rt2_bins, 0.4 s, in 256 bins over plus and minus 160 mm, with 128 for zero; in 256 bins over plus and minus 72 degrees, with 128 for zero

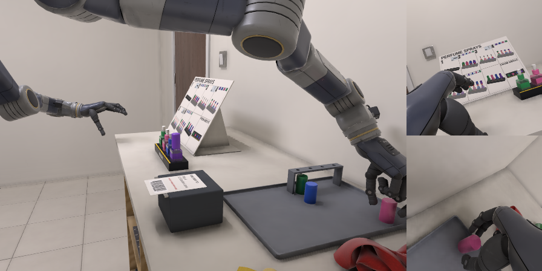R 369 -722 881, 0 0 -100, -46 -89 0, 39, tips 15 20 124, 24 74 125, 6 74 125, -10 40 66, -21 39 60. L 604 198 929, 16 -73 -66, -57 48 -66, 96, tips 15 12 123, 21 -106 124, 4 -106 125, -13 -107 122, -28 -104 102. Base. Camera -263 -584 1149, 89 39 -24, 41 -91 1

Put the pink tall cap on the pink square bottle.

0 128 128 128 128 128 128 201 128 137 128 128 122 128 128 122 128 128 128 128 128 128 128 128 128 128 128 128 128 0 128 128 128 128 128 128 128 128 128 128 128 128 128 128 128 128 128 128
